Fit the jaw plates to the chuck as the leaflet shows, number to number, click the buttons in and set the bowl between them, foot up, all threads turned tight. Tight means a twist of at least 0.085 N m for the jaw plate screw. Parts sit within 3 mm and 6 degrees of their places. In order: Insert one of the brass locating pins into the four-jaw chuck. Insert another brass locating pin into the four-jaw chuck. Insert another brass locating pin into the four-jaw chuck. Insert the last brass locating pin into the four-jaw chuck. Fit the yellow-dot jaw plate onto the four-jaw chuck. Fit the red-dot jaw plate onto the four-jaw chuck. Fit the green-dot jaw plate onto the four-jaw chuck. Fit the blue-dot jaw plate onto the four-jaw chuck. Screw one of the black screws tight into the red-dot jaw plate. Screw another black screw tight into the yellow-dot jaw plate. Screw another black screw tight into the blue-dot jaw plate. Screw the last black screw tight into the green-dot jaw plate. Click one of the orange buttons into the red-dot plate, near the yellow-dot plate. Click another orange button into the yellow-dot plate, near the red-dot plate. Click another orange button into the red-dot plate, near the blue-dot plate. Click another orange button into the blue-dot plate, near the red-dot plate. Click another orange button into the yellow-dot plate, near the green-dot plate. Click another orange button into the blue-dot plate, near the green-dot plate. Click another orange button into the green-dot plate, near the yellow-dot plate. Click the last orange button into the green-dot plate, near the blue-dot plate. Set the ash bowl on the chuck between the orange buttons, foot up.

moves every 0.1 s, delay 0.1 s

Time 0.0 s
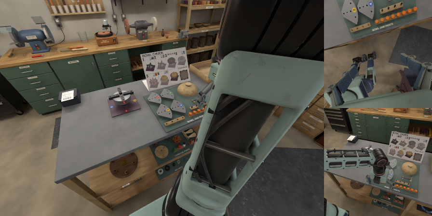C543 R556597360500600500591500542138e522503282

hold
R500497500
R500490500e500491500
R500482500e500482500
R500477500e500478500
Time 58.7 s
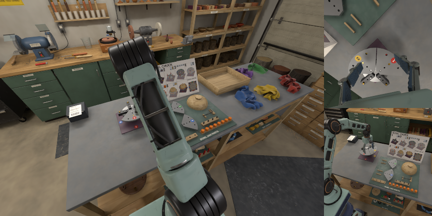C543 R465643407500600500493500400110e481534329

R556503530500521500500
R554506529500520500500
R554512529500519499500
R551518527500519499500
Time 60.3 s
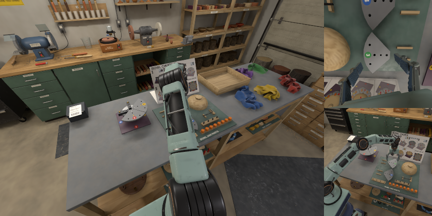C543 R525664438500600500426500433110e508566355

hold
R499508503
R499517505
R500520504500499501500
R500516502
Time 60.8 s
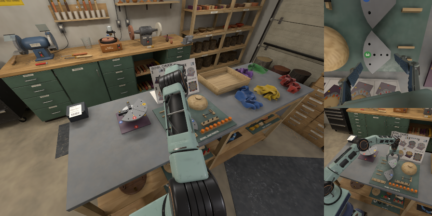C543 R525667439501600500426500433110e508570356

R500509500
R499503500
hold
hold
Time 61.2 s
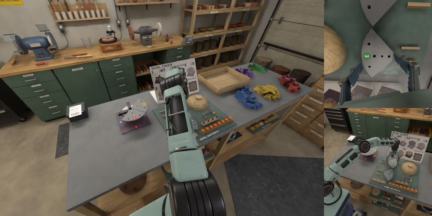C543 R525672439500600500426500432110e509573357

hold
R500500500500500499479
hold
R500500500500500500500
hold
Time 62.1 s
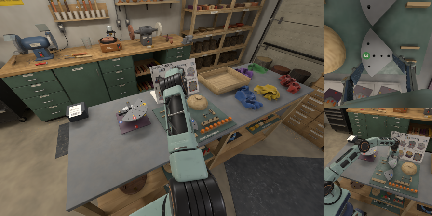C543 R525671439500600500426500432100e509572357

hold
R500491500
R500478499
R498460500500499500500
R493451499500497500500
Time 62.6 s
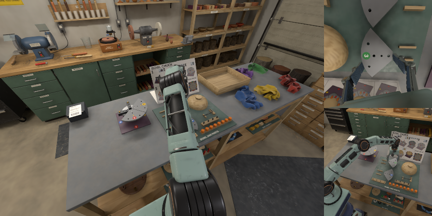C543 R525666439500600500426500432100e509570356

R475458496500488500500
R456471492499478499500
R444481490499473499500
R441485490500472500500
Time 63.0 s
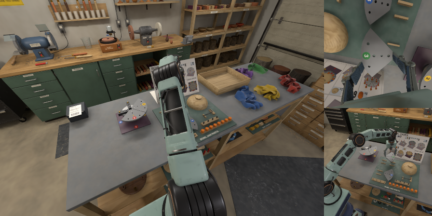C543 R511649437500600500444500417100e503559352

R442489490500472500500
R440492490500471500500
R439496490500471500500
R440498490500471501500
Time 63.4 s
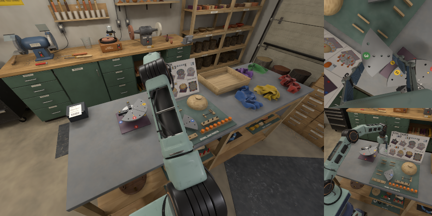C543 R485646433500600500484500401100e492554347

R441499490500471501500
R440500490500471500500
R440499490500471500500
R441499490500472501500
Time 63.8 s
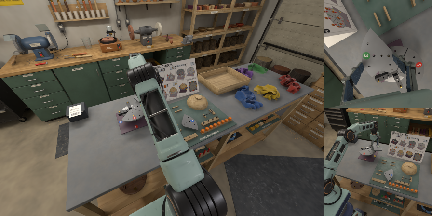C543 R459645429500600500528500404100e482557345

R449499492500475501500
R456499493500479500500
R469500495501485500500
R480500497501490501500
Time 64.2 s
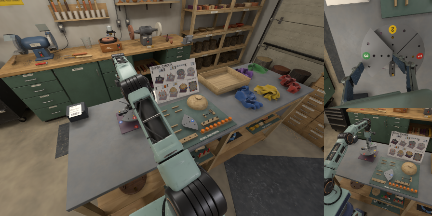C543 R438645425500600500560500420100e475567345

R491499498500495501500
hold
R500499501
hold
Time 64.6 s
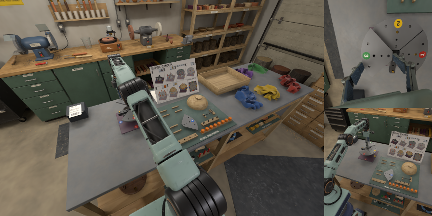C543 R434646425499600500565500424100e473570345

hold
hold
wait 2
R499505499
R499510499
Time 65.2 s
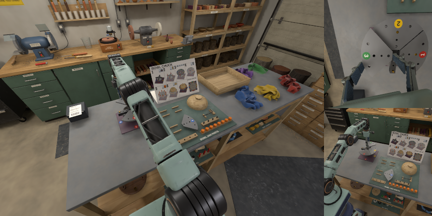C543 R434646425499600500565501424100e473571345

R499512500
R499510500
R500505500
R500501501501500500500
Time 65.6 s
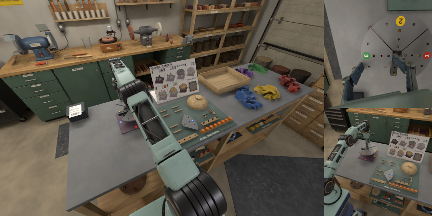C543 R434651425500600500565500424100e472573346

hold
hold
R500501500
R500503500
R500503500
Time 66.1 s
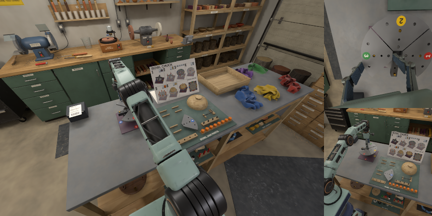C543 R434651425500600500565501424100e472572345

R500502500500500500510
R500501500500500500507
hold
hold
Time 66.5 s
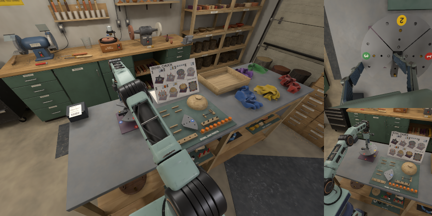C543 R434652425500600500565500424107e472573345

hold
hold
R500490500
R503481500500499500500
R516479497500495500500
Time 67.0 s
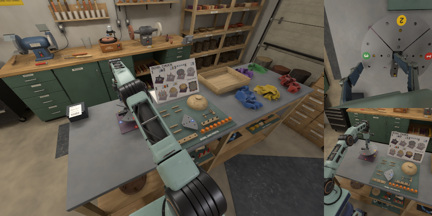C543 R434652425500600500565500424107e472572345

R530485492500489500500
R544491489500484500500
R554497486500481500500
R559501486500480499500
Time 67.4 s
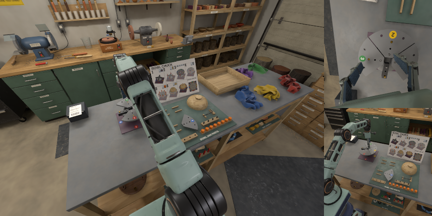C543 R446644422499600501575501434107e477554341

R561502485500480499500
R560502485499480499500
R561502485499480499500
R560503485499480499500
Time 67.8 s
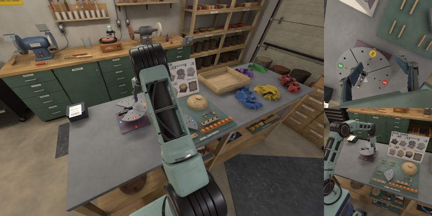C543 R471644416500600501591501460107e490538336

R560506486499480499500
R559511487500480500500
R558515487500480500500
R558517486499480499500
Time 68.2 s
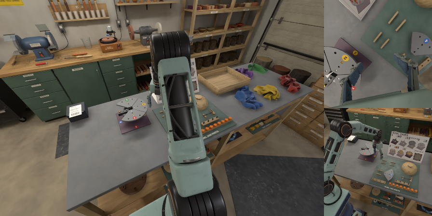C543 R494646410500600501599500485107e504530334

R556518487499480499500
R557520487500481499500
R557519487500481500500
R553518487500482500500
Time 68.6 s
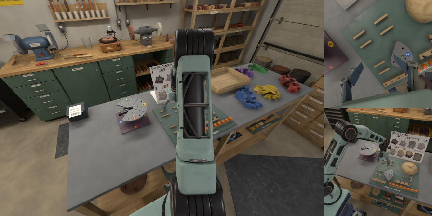C543 R522655403500600500598500518107e518529334

R548517489500484499500
R535514492500488499500
R521512495500493500500
R510508498500497500500
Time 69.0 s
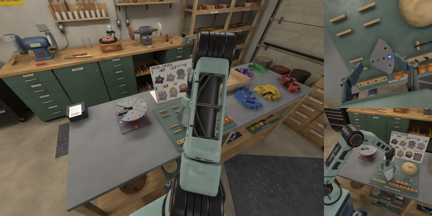C543 R542662398500600500591500541107e530532334

hold
hold
hold
hold
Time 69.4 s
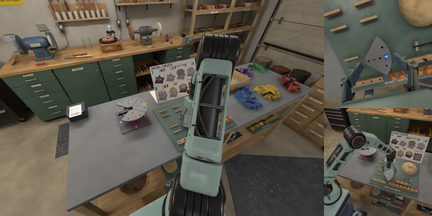C543 R545664398500600500590500544107e532533335

hold
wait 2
R500508499
R500516499
R500518499
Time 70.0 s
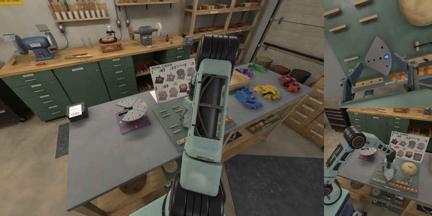C543 R545666397500600500590500543107e532533335

R500515500
R500509500
hold
hold
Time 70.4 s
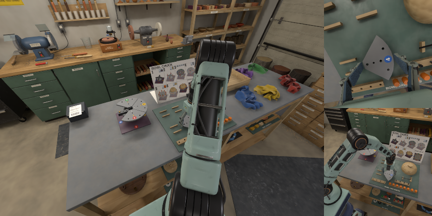C543 R545672397500600500590500543107e532537338

R500499500500500500480
hold
hold
hold
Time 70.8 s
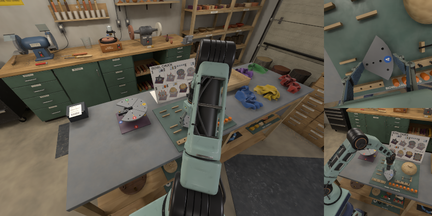C543 R545671397500600500590500544099e532537338

hold
hold
hold
hold
R500490500
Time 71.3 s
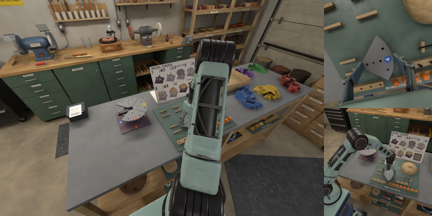C543 R545671397500600500590500544098e532536338

R499479500500499500500
R492468500500493500500
R481465501500485500500
R464471503500473499500
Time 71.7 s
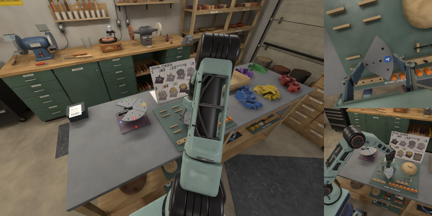C543 R542662397500600500587500550098e531532334

R451480503500462499500
R443484504500456500500
R442483504500455500500
R443483503500456500500
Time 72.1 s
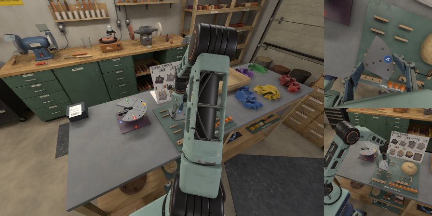C543 R521653399500600500545500589098e526527330

R442483504500455500500
R443486504500456500500
R443490504500456500500
R442495504500455501500
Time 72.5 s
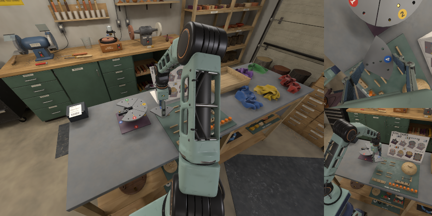C543 R496646401501600500479500598098e520527331

R443498504500455501500
R443499504500456500500
R442499504500455500500
R441499504500455501500
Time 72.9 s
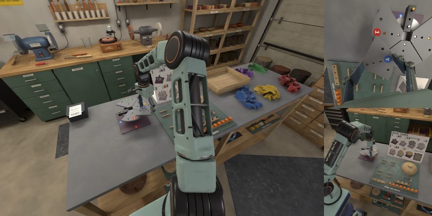C543 R471645403501600499422501563098e513532337

R442499504500455501500
R444499504501456501500
R446499504501458501500
R453499503501463500500
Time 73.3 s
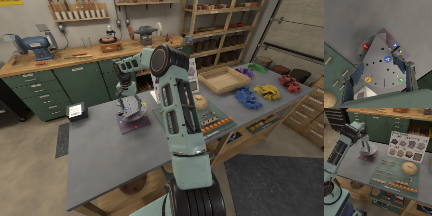C543 R449646405501600499400501509098e503543343

R462499503500470500500
R474499502500480501500
R484499501500488501500
R492499500501494501500
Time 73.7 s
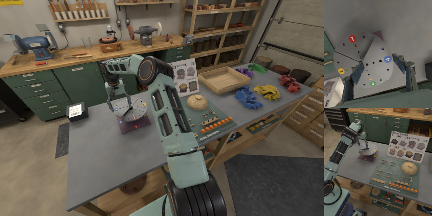C543 R431646406501600500408500462098e492553346

hold
hold
hold
hold
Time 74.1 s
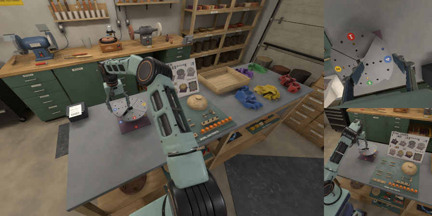C543 R430646406500600500409500459098e491553347

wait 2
R500505500
R500510499
R500512499
R500509500
